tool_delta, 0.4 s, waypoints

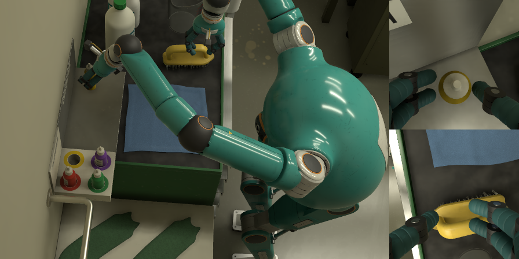R 167 1451 1194, -8 100 0, -100 -8 4, 32, tips 0 -25 145, 12 24 147, -12 24 147. L -154 1497 1113, -47 85 24, 46 0 89, 38, tips 0 28 145, 12 -27 147, -12 -27 147. Base. Camera 1563, 9 84 53, 99 -10 0

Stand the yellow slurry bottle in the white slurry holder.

R500500500500500500501t500500500i500500500m500500500 L500500500500500500484t500491500i500509500m500509500 B500500500
